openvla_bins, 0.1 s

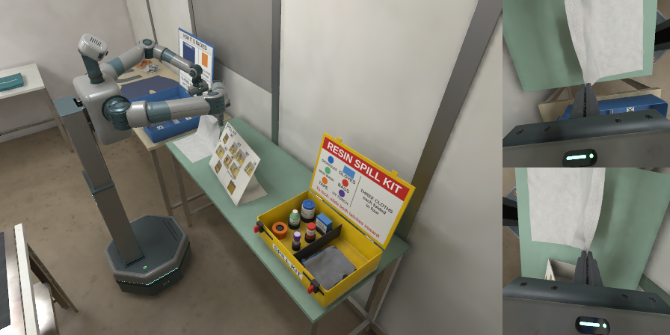R -192 -275 2023, 0 75 66, 83 -37 42, 2. L -339 -405 2193, 6 80 59, -83 37 -42, 2. Base. Camera 2094, -4 -78 -63

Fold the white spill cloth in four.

128 128 128 128 128 128 0 128 128 128 128 128 128 0 128 128 128
